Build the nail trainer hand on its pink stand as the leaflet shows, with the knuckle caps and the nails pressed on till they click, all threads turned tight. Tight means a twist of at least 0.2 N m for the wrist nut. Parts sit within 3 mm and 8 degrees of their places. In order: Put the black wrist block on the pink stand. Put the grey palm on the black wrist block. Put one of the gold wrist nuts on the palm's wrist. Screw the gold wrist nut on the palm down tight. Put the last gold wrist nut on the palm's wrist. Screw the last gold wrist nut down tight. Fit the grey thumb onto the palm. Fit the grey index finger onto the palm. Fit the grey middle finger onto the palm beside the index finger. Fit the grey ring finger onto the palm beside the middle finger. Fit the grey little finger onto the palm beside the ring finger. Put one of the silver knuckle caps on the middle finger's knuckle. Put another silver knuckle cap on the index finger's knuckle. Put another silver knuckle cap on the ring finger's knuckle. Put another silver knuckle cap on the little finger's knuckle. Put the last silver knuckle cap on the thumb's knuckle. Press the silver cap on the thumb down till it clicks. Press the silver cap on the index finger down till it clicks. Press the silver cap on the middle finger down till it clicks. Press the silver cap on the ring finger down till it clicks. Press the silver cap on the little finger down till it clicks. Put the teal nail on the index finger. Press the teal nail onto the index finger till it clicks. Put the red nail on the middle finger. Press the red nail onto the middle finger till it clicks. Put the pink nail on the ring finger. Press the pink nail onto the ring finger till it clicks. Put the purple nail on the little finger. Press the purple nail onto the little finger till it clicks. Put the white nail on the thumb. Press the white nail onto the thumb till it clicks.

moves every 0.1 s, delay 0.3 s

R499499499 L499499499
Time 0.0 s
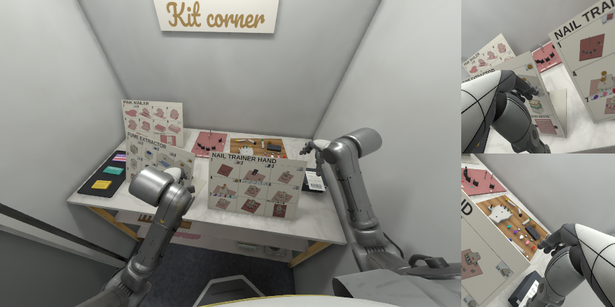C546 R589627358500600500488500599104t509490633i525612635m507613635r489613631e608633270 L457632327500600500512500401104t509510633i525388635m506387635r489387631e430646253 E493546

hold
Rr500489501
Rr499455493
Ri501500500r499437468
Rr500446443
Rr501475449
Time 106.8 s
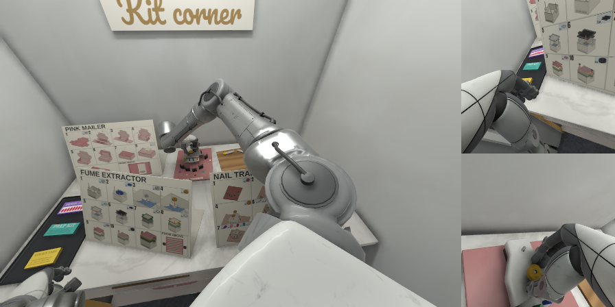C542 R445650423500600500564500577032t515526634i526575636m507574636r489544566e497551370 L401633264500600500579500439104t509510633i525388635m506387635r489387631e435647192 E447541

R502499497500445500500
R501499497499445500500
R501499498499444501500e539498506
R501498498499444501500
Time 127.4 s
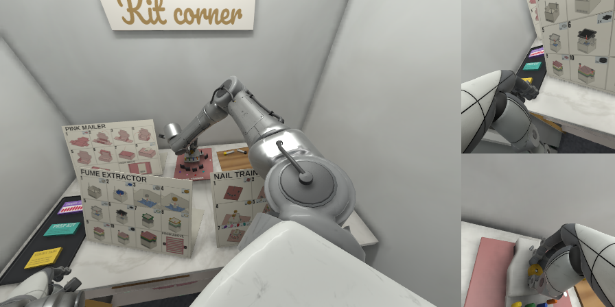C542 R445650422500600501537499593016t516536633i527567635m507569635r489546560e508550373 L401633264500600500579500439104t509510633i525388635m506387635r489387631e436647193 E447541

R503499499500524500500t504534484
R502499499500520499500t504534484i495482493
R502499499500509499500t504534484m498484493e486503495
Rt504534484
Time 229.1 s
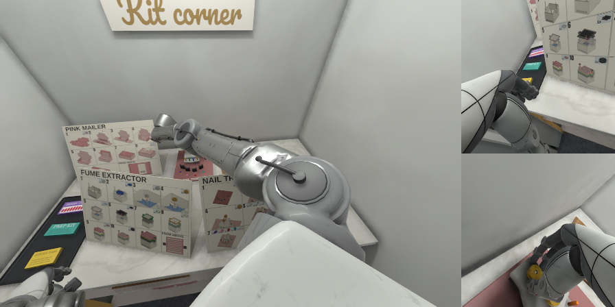C542 R443650435500600500587500549026t515529633i528574635m506570634r489546561e474576353 L401633264500600500579500439104t509510633i525388635m506387635r489387631e435647193 E447541

R502483497t500501500m500500501r500499505e513478517
R509477498500498500500t500503500i500498500m500497500e529462530
R520476497499496500500t500504500m500498499e541455533
R530476497499495500500t500499500i499500500
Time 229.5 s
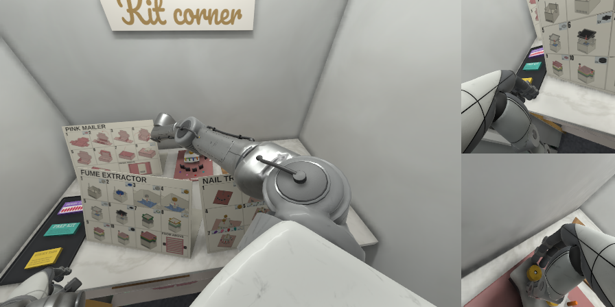C542 R443649436500600500587500549032t515526634i526574635m507575636r489544569e475575354 L401634264500600500579500439104t509510633i525388635m506387635r489387631e436647192 E447541

R541481497499493500500t500499500i499500500
R551488498499490500500t500499500
R555493498499489501500t500501500i500499500
R556497498499490501500e556478511
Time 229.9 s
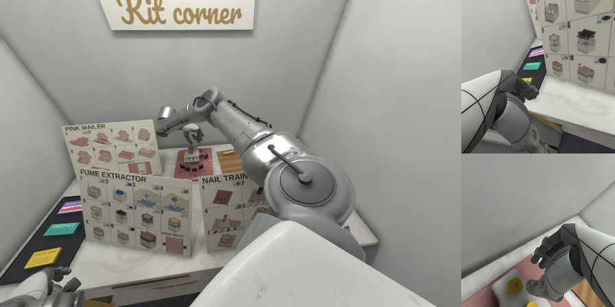C542 R451639435501600501584499554029t515528634i525573635m507573635r489544571e491556367 L401633264500600500579500439104t509510633i525388635m506387635r489387631e435647193 E447541

R555498498499490500500
R554498498499489500500
R555499498499489500500
R555499498500490500500
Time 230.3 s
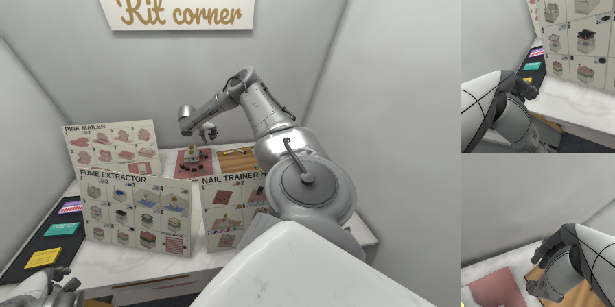C542 R474638435500600501575500566028t515528634i525573635m507573635r489544571e517544374 L401633264500600500579500439104t509510633i525388635m506387635r489387631e435647193 E447541

R554499498500490500500
R554501498500490500500
R554504499500490500500e544493489
R552508498499490500500e537495489
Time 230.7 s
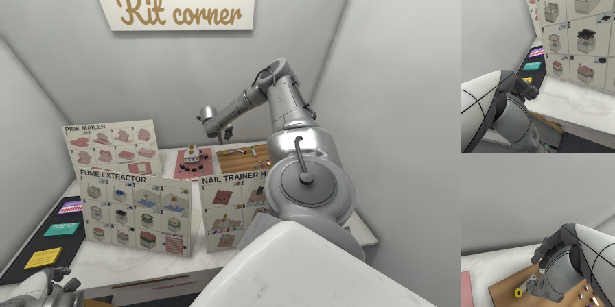C542 R496638435501600501564499577028t515528634i525572635m507573635r489544571e541538374 L400633264500600500579500439104t509510633i525388635m506387635r489387631e435647192 E447541

R544514498499490501500e528499491
R534519499500492501500e519504494
R520520499500494500500
R509516499500496500500
